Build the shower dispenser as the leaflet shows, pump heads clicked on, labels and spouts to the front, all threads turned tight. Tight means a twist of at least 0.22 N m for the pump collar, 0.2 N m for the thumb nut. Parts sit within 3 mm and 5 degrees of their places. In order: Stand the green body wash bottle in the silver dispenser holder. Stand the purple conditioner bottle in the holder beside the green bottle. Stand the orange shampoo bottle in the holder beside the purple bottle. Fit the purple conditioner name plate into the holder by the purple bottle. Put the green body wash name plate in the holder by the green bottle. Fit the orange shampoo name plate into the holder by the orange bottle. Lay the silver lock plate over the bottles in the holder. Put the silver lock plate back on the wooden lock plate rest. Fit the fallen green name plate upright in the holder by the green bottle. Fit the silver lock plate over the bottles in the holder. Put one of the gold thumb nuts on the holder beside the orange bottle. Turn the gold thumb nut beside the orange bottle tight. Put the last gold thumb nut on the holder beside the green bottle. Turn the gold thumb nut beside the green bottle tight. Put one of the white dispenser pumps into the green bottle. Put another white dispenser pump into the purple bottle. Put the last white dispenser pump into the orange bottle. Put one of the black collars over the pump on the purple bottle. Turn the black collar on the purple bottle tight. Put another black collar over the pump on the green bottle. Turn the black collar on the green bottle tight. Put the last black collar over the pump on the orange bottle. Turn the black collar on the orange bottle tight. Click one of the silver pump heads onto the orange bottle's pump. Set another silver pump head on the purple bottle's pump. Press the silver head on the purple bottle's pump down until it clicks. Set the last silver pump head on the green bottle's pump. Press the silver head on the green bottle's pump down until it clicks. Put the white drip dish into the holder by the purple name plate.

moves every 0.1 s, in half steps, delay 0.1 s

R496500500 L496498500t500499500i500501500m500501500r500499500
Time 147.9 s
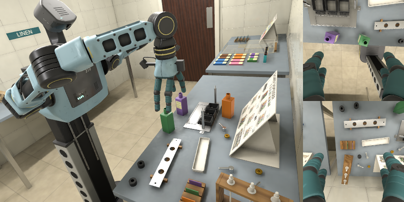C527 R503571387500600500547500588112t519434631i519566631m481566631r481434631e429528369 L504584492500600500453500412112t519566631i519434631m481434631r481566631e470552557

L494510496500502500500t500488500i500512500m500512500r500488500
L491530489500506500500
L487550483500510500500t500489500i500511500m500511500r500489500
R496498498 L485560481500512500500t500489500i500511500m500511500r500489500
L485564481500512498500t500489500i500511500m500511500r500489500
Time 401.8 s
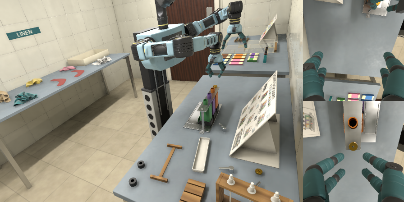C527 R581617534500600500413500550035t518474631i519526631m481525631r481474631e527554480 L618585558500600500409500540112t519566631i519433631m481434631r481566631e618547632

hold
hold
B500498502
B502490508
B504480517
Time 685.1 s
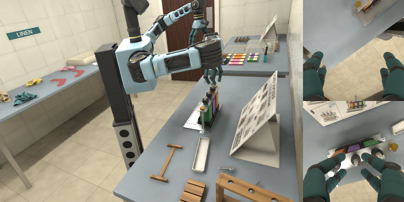C527 R568610492504600496423501436029t518477631i519523631m481523631r481477631e542551421 L568571572500600500407500464112t519566631i519433631m481434631r481566631e510540616

R498486342488562497500e443490392
R498490340488562497500e438492402
R498494342488562497500e435496412
R500498342488562499500e431502415
R500502342488562499500
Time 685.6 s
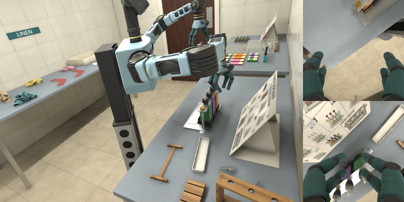C527 R568607461504599488404500474029t518477631i519523631m481523631r481477631e531550399 L568571572500600500407500464112t519566631i519433631m481434631r481566631e510540616

R500506340488562501500
R500510342486562501500
R500514342486562503500
R500522342488562503500
R500528344488562503500
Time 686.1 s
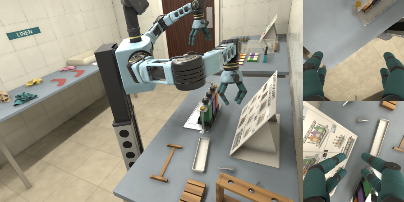C527 R569609429496598480401500516029t518477631i519523631m481523631r481477631e517552385 L568571572500600500407500464112t519566631i519433631m481434631r481566631e510540616

R500536344488562503500
R500546346488560505500e469514482
R499556352490558505500
R499566356490556505500
R499580364490552505500
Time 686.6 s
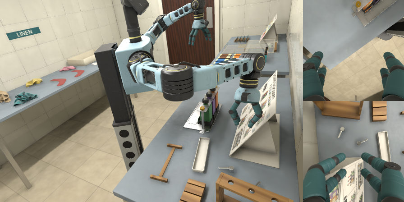C527 R569616398484596478417499555029t518477631i519523631m481523631r481477631e508556380 L568571572500600500407500464112t519566631i519433631m481434631r481566631e510540616

R498596376492548505500
R499612392492542503500
R498626412494534504500
R498630434494524502500
R497622458496514500500
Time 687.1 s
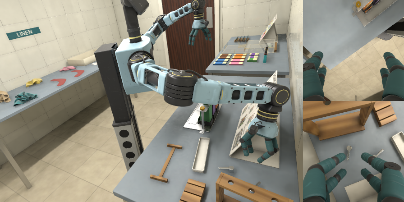C527 R569636375473594481439498579029t518477631i519523631m481523631r481477631e511562381 L568571572500600500407500464112t519566631i519433631m481434631r481566631e510540616

R496594476496508500500
R497556490
hold
R498508500
hold
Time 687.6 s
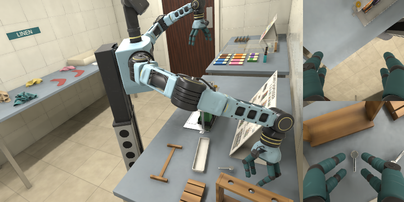C527 R569653369471594481445499583029t518477631i519523631m481523631r481477631e516568385 L568571572500600500407500464112t519566631i519433631m481434631r481566631e510540616

hold
hold
hold
R498498502
R498498504
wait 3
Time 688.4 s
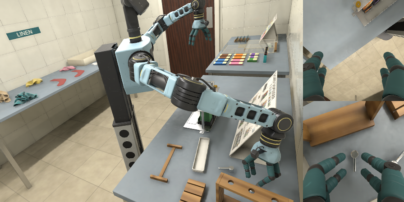C527 R569654369471594481445500583029t518477631i519523631m481523631r481477631e516569385 L568571572500600500407500464112t519566631i519433631m481434631r481566631e510540616

R496520502
R494542504t500507498i500489497m500489497r500510497
R494558504t500505500i500495500m500496500r500504500
R496558504m500497501r500503501
R496540502t500508497i500488496m500488496r500512496
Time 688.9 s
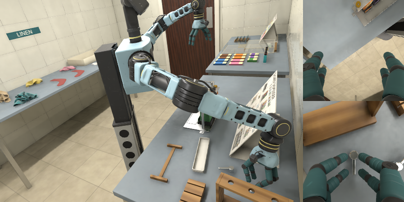C527 R569660370471594481445500583019t518482631i519517630m481518630r481482630e517571386 L568571572500600500407500464112t519566631i519433631m481434631r481566631e510540616

R496520502500500498500t500521490i500470484m500470484r500530485
Rt500498501i500502501m500502501r500498501
Rt500497504i500505505m500508504
Ri500505505
Rt500502501
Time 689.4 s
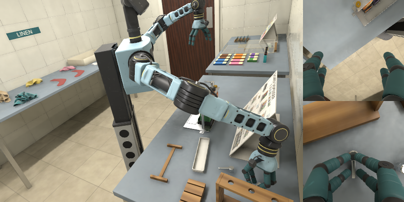C527 R569664370472594481445500583007t518487630i519510630m481514630r481485630e518573388 L568571572500600500407500464112t519566631i519433631m481434631r481566631e510540616

Rt500504500i500497501
Rt500505500i500496500
Rt500504500i500495500
Rt500505500i500496500
Rt500505497i500492496m500490496r500508497
hold
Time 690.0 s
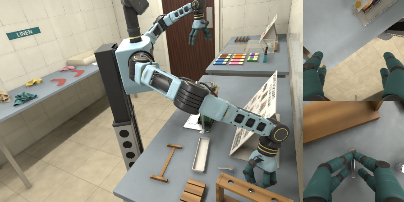C527 R569664370472594481445500583000t518492632i519508632m481517631r481483631e518573387 L568571572500600500407500464112t519566631i519433631m481434631r481566631e510540616

Ri500492496m500492497r500507498
Rt500505498i500491496m500494498r500506498
Rt500506498i500490496m500494498r500507498
Rt500507498i500489495m500492498r500508498
Rt500508497i500488494m500491497r500508497
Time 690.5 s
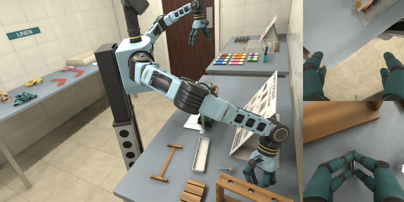C527 R569664370472594481445500583000t518494630i519505630m481509629r481489629e518573387 L568571572500600500407500464112t519566631i519433631m481434631r481566631e510540616

Ri500486493m500490496r500510496
R498488500t500509496i500485492m500489495r500511495
R498464500i500484492m500488495r500512495e497480492
R498432504t500510495i500483491m500487494r500513494e489460483
R497398508500498500500t500511494i500482490m500486493r500514493e474452474
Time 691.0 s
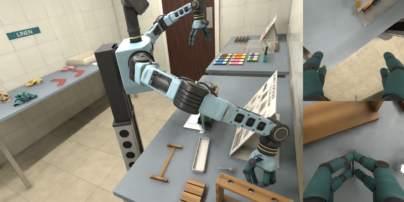C527 R569662370471594481445500583000t518494630i519505630m481509629r481489629e518572387 L568571572500600500407500464112t519566631i519433631m481434631r481566631e510540616

R494376526500490500500t500512494i500481489m500485492r500515493e466446470
R491370550500480502500t500512494i500480489m500484492r500517492
R487376577498466502500t500513493i500479487m500483490r500518491
R484392601498456504500t500514493i500478487m500482490r500519491
R482406621498450504500t500508496i500486492m500489495r500511495
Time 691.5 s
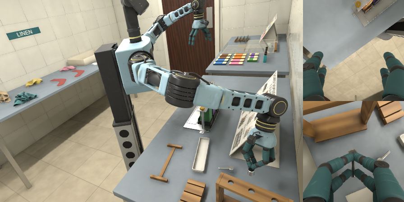C527 R568640376474594478437500578000t518495630i519505630m481508629r481490629e510562381 L568571572500600500407500464112t519566631i519433631m481434631r481566631e510540616

R482420633498444504500t500501500i500496498m500499500r500501500
R481432641498440502500t500499500i500498499m500501500r500499500
R479444645498438502500
R479452647498438502500e541478525
R479458649500436504500m500499500e554476535
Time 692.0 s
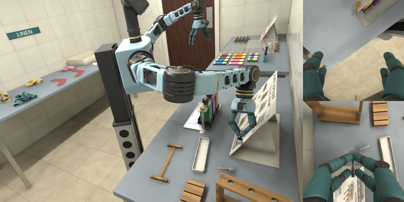C527 R565624402483593468412501548000t518492630i519506631m481510630r481488630e510558381 L568571572500600500407500464112t519566631i519433631m481434631r481566631e510540615

R478462651500436504500e563472546
R476466653498434502500r500501500e571476557
R476470653498434502500
R476474653498434500500
R476478653500434502500
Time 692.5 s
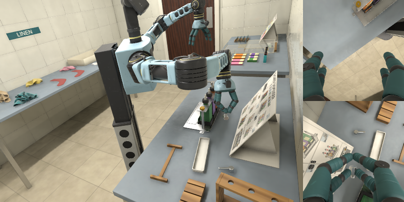C527 R562616432498592461400501506000t518492630i519506631m481510630r481488630e522553389 L568571572500600500407500464112t519566631i519433631m481434631r481566631e510541615

R476480655500434500500t500502499
R476484655500434500500
R476486655498434500500e565482614
R476488655500432500500e556484624
R476488655500432500500e546484625
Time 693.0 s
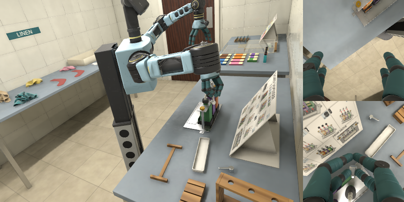C527 R558612462516591463408500461000t518493630i519506631m481510630r481488630e536549408 L568571572500600500407500464112t519566631i519433631m481434631r481566631e510540615

R474490655500432500500
R474492655500432498500
R477494643500438498500
R480496623502446498500
R484498589502460498500
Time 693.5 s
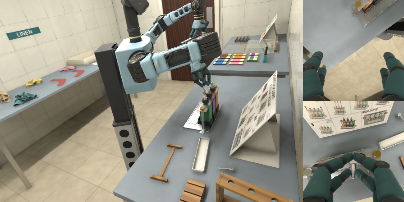C527 R554610493532591472435499424000t518493630i519506631m481510630r481488630e544547433 L568571573500600500407500464112t519566631i519433631m481434631r481566631e510540616

R489500553502476500500
R492500526502488500500t500502501i500499500m500498501r500502501
hold
Rm500498501r500502501
Rt500502500i500498500m500497501r500503501
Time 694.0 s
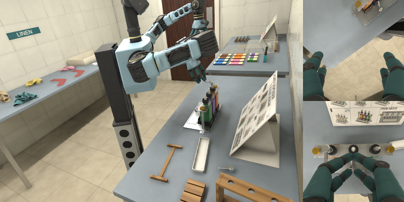C527 R553610505536591478449500414000t518493631i519507631m481508630r481489630e544547442 L568571573500600500407500464112t519566631i519433631m481434631r481566631e510540615

Rm500496501r500504501
R498498498i500499499m500497500r500505500
Rt500503499i500496499m500497499r500503499
Rt500505498i500492497m500494497r500505497
R498496498
R496472496500496500500t500500499i500498498m500500498r500501498
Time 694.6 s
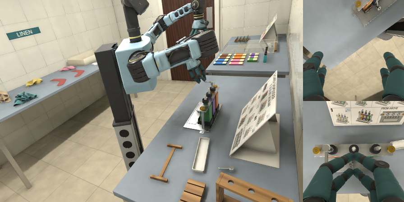C527 R553610505536591479449500414000t518494631i519507632m481506631r481492631e544547442 L568571573500600500407500464112t519566631i519433631m481434631r481566631e510540616

R492438494500492500500t500490500i500509500m500510500r500492500
R481402487502474500500t500484499i500516499m500517500r500486500
R467376478502452502500t500485500i500515500m500516501r500486501e478436440
R450376465504424504500m500510500e468432410
R437388454504400506500e461450385
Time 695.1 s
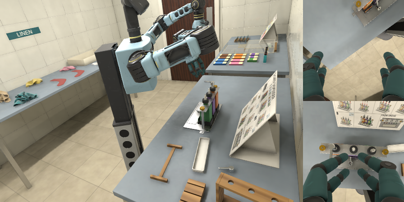C527 R551597504538591484460501408022t518480631i519519631m481518631r481481631e543540437 L568572573500600500407500464112t519566631i519433631m481434631r481566631e510540616

R427414449504386506500r500498500
R425440447502378506500
R427464449501376508500
R431482452499374510500
R433496456497374510500
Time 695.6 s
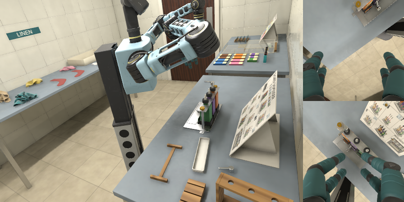C527 R537580495534593515534503406030t518477631i519523631m481523631r481477631e535537413 L568571572500600500407500464112t519566631i519433631m481434631r481566631e510540616

R435508458495374510500
R436520464495374510500
R440530468493374512500
R444542472489374511500e499558484
R447552479487374509500
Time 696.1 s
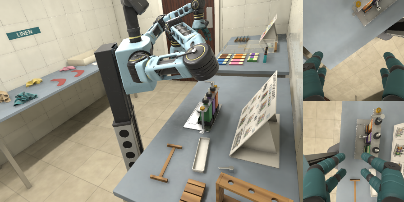C527 R524582488506595531594505465030t518477631i519523631m481523631r481477631e530551398 L568571572500600500407500464112t519566631i519433631m481434631r481566631e510540616

R455566487486376507500
R462582498484376505500
R477604513480380503500
R494622528478386499500e552554597
R513632545478402495500
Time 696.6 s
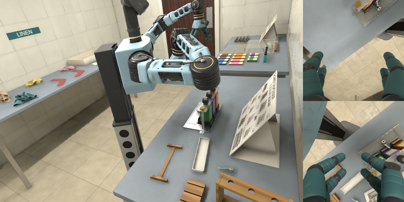C527 R515596485481597513587511548030t518477631i519523631m481523631r481477631e535562405 L568571572500600500407500464112t519566631i519433631m481434631r481566631e510540616

R531636556480420493500
R546634565483440491500
R558628570485458489500
R567622574489470489500
R575618577491480487500
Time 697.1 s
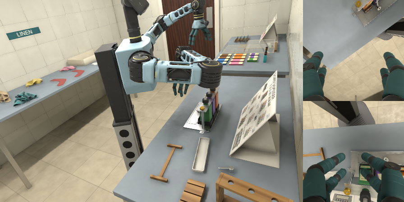C527 R522623496482598488550519585030t518477631i519523631m481523631r481477631e543572427 L568571573500600500407500464112t519566631i519433631m481434631r481566631e510541615

R581614579491486487500
R583610579493492488500
R578598571495496490500
R566584560497498490500
R544558539
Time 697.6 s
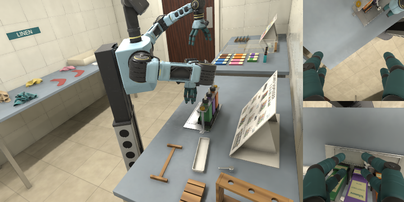C527 R537646512489597479542524588030t518477631i519523631m481523631r481477631e543579448 L568571573500600500407500464112t519566631i519433631m481434631r481566631e510540615

R525530522
hold
hold
hold
hold
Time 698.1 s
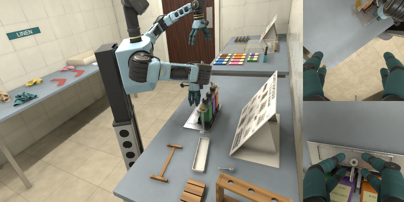C527 R543654517492597478542523588030t518477631i519523631m481523631r481477631e541582455 L568571573500600500407500464112t519566631i519433631m481434631r481566631e510540615

R500512494504502504500
R501526492505502510500
R501538488505502510500
R499544488505502508500
R495542488
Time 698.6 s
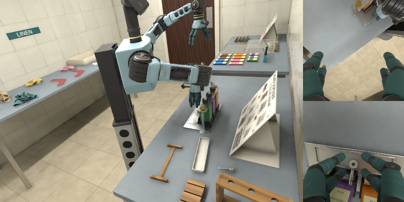C527 R544657517488597480542523588030t518477631i519523631m481523631r481477631e540583454 L568571573500600500407500464112t519566631i519433631m481434631r481566631e510540615

R495536490
R494522494
R496510496
hold
hold
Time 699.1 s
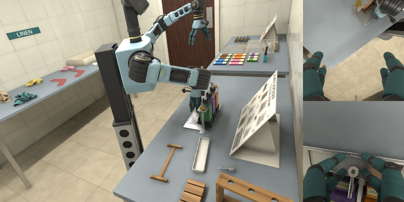C527 R543663515486597482542522588030t518477631i519523631m481523631r481477631e539587453 L568571573500600500407500464112t519566631i519433631m481434631r481566631e510540615

R498500498
hold
hold
hold
R498500496
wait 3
Rt500505500i500495500m500495500r500506500
hold
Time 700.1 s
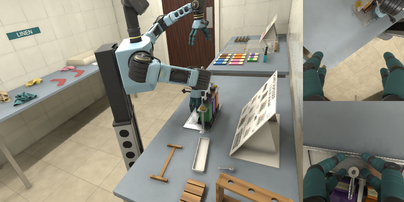C527 R543664515486597482542522588030t518477631i519523631m481523631r481477631e539587453 L568571573500600500407500464112t519566631i519433631m481434631r481566631e510540615

R496498498t500505500i500495500m500495500r500506500
Rt500505500i500495500m500495500r500505500
Rt500503499i500495498m500496498r500505498
Rt500512494i500480491m500480491r500521490
Rt500521488i500467480m500466480r500535479
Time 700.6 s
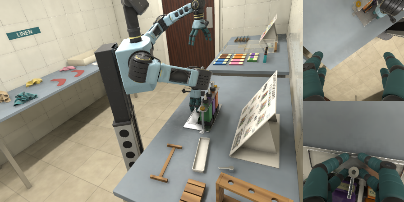C527 R543664515486597482542522588013t518485630i519515630m481517631r481484631e539587452 L568571573500600500407500464112t519566631i519433631m481434631r481566631e510540615

Rt500525485i500464473m500459471r500542469
Rt500517490i500475481m500461473r500540472
Rt500510494i500484489m500468481r500533480
Rt500504498i500492495m500476488r500525487
Rt500498501i500501500m500485494r500516493
Rt500492503i500510503m500494498r500507497
Rt500490504i500513505m500498500r500503499
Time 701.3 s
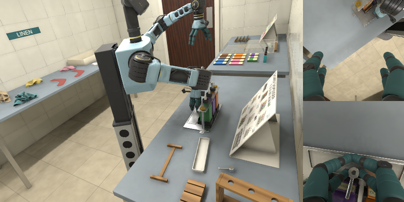C527 R543664515486597482542522588000t518491627i519503625m481516630r481485630e539587452 L568571573500600500407500464112t519566631i519433631m481434631r481566631e510540615

Rt500498501i500503501m500489496r500512496
Rt501515493i500480489m500470485r500530484
Rt501528483i500464472m500457468r500543468
Rt500523485i500468474m500456466r500544465
Rt500514491i500479485m500462474r500538473
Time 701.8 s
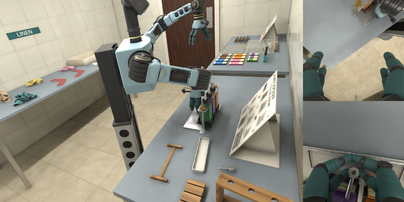C527 R543664515486597482542522588000t519492626i519502624m481515630r481485630e539587452 L568571573500600500407500464112t519566631i519433631m481434631r481566631e510540615

Rt500508495i500487492m500469482r500532481
Rt500502499i500496497m500477489r500524488
Rt500497502i500504502m500486495r500515494
Rt500491504i500513505m500496499r500505498
Rt500490504i500515506m500498499r500503499
Rt500498500i500503501m500489495r500512495
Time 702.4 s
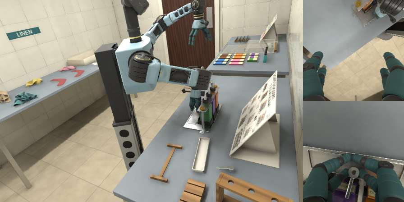C527 R543664515486597482542522588002t519488628i519506625m481516631r481485631e539587452 L568571573500600500407500464112t519566631i519433631m481434631r481566631e510540615

Rt500516492i500479488m500470484r500530483
Rt500528483i500463472m500457469r500543468
Rt500524485i500468474m500456466r500544465
Rt500516490i500477482m500459470r500541469
Rt500510494i500485490m500466478r500535477
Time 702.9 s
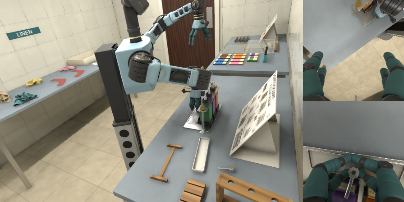C527 R543664515486597482542522588000t519492625i519502623m481515630r481485630e539587452 L568571573500600500407500464112t519566631i519433631m481434631r481566631e510540615

Rt500504498i500493496m500473486r500528485
Rt500498501i500501501m500481492r500519491
Rt500493503i500510504m500491496r500510496
Rt500489504i500516506m500498499r500503499
Rt500497502i500506503m500489496r500511496
Rt500514494i500482490m500470484r500529484
Rt500527484i500464473m500457469r500543468
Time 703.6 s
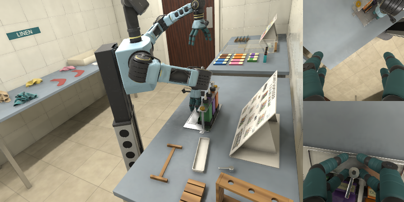C527 R543664515486597482542522588012t519485629i519512627m481517630r481485630e539587452 L568571573500600500407500464112t519566631i519433631m481434631r481566631e510540615

Rt500524485i500467474m500456466r500544465
Rt500516490i500478483m500459470r500541469
Rt500510494i500485490m500465478r500535477
Rt500504498i500493496m500473485r500528485
Rt500498501i500501501m500481492r500519491
Rt500492504i500510505m500490497r500510497
Rt500488504i500516506m500498499r500502499
Rt500497502i500506503m500489496r500511496
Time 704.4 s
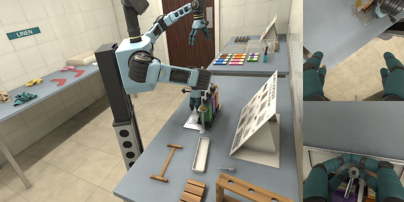C527 R543664515486597482542522588000t519489627i519505624m481516630r481485630e539587452 L568571573500600500407500464112t519566631i519433631m481434631r481566631e510540615

Rt499514493i500482489m500470484r500530483
Rt499528483i500464473m500457468r500543467
Rt500524484i500468474m500456466r500544465
Rt500516491i500478484m500459470r500541469
Rt500510495i500486491m500465478r500535477
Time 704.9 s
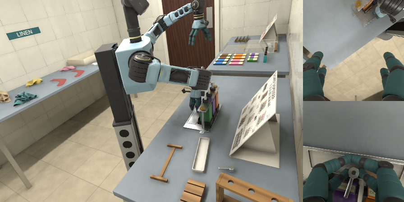C527 R543664515486597482542522588000t518492626i519502622m481515630r481486630e539587452 L568571573500600500407500464112t519566631i519433631m481434631r481566631e510540615

Rt500504499i500494497m500473486r500528485
Rt500498501i500502501m500481491r500519491
Rt500492503i500510504m500490496r500510496
Rt500488504i500516506m500498499r500502499
Rt500497502i500506503m500489496r500511496
Rt500514494i500482491m500471485r500530484
Rt500528484i500464474m500457469r500543468
Rt500524485i500468475m500456467r500543466
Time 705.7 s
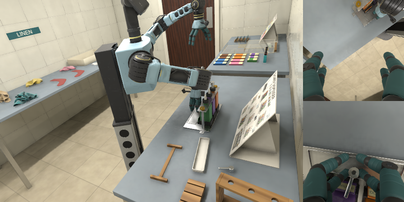C527 R543664515486597482542522588005t518488628i519509626m481516630r481485630e539587452 L568571573500600500407500464112t519566631i519433631m481434631r481566631e510540615

Rt500516490i500478483m500459470r500541469
Rt500510494i500486491m500465478r500535477
R498498500t500504498i500494496m500473485r500527485
R498492500t500498501i500502501m500481492r500519491
R496486500t500492503i500511505m500490496r500510496
R492476501t500488505i500517507m500498499r500502499
R488470505t500497502i500506503m500489496r500511496
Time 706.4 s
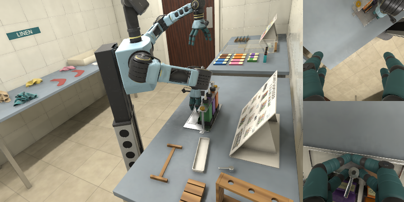C527 R543663515486597482542522588000t518489627i519505624m481516630r481485630e540586453 L568571573500600500407500464112t519566631i519433631m481434631r481566631e510540615

R484466507t500515493i500482490m500470484r500529484
R482466507t500528483i500463473m500457469r500543468
R486474505t500524484i500467474m500456466r500544465
Rt500515490i500478483m500459470r500541469
Rt500510495i500486491m500465478r500535478
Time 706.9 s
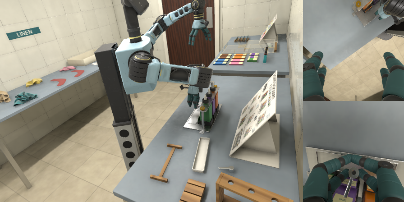C527 R540657516486597482542522588000t518493625i519502622m481515630r481486630e541584452 L568571573500600500407500464112t519566631i519433631m481434631r481566631e510540615

Rt500504498i500493496m500473485r500527485
R498498498t500498501i500502501m500481491r500519491
Rt500492503i500510504m500490496r500510496
Rt500488505i500517507m500498500r500502500
Rt500496502i500506503m500489496r500511496
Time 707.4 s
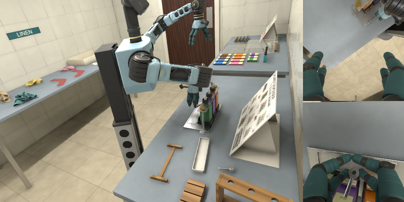C527 R540656517486597482542522588004t518487628i519507625m481516630r481485630e541584453 L568571573500600500407500464112t519566631i519433631m481434631r481566631e510540615

Rt500514493i500482490m500470484r500530483
Rt500528483i500463473m500457468r500543467
Rt500524485i500467474m500456466r500543465
Rt500518489i500476481r500543466
Rt501512493i500483488m500462475r500537474
Rt501506497i500491494m500469482r500530482
Rt501500500i500499499m500477489r500522489
Rt500495503i500507504m500486495r500514495
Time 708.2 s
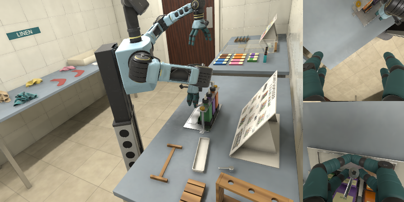C527 R540656517486597482542522588000t519491625i519502622m481516630r481486630e541584453 L568571573500600500407500464112t519566631i519433631m481434631r481566631e510540615

Rt500489505i500516507m500496499r500504499
Rt500489504i500516506m500498499r500503499
Rt500507497i500492495m500477489r500523489
Rt500524487i500469479m500461475r500538474
Rt500528483i500462471m500456466r500544465
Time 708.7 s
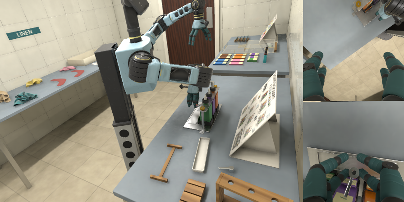C527 R540656517486597482542522588005t519488627i519509625m481516630r481485630e541584453 L568571573500600500407500464112t519566631i519433631m481434631r481566631e510540615

Rt500518488i500475480
Rt500511493i500484489m500462475r500537474
Rt500506497i500492495m500469482r500530482
Rt499500500i500499500m500477489r500522489
Rt500494503i500508504m500486494r500514494
Rt500488505i500516507m500496499r500504499
Ri500516506m500498499r500503499
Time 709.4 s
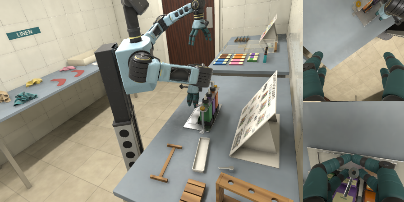C527 R540656517486597482542522588001t519488627i519505624m481516630r481485630e541584453 L568571573500600500407500464112t519566631i519433631m481434631r481566631e510540615

Rt500507497i500492496m500477490r500523489
Rt500524487i500469480m500461475r500538474
Rt500529482i500463471m500456466r500544465
Rt500518488i500475480
Rt500511494i500484489m500462475r500537475
Rt500506497i500492495m500469482r500530482
